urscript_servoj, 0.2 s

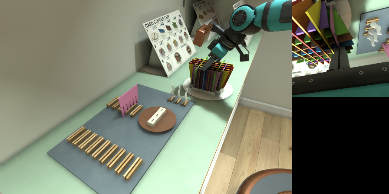R joints 38 -15 120 17 48 -34, 515 -294 129, 49 -11 -86, 22 97 0, 2. Camera 502 420 462, 31 -76 -57, -94 -34 -5
servoj([0.6646, -0.2534, 2.0962, 0.2971, 0.8329, -0.5882])
rq_move(251)

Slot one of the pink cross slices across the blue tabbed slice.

servoj([0.6637, -0.2497, 2.0931, 0.2907, 0.8413, -0.5823])
rq_move(216)
